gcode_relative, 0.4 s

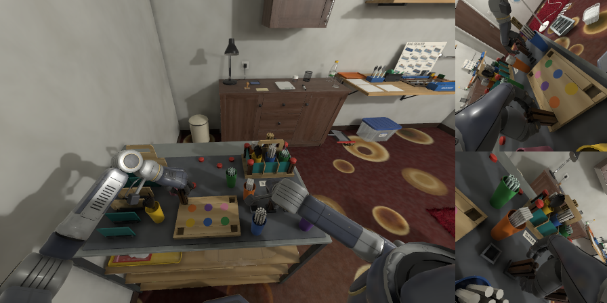R 427 -246 83, -3 -21 -98, 99 -11 -1, 40, tips 15 19 124, 24 74 125, 6 74 125, -10 40 66, -22 39 60. L 506 105 104, 20 -2 -98, 10 99 0, 19, tips 15 -29 124, 23 -63 126, 6 -64 125, -10 -43 56, -22 -42 50. Base. Camera 116 -14 647, 73 -12 -67, -16 -99 0

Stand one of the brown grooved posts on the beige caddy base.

T1 G91 G1 X0.0 Y0.0 Z0.0 A0.0 B0.0 C0.0 S39.9
T2 G91 G1 X0.8 Y-1.5 Z-9.9 A0.5 B0.0 C0.3 S3.9
T2 M100 (thumb) 1.8 -0.4 -0.1
T2 M100 (middle) -0.6 1.9 -0.9
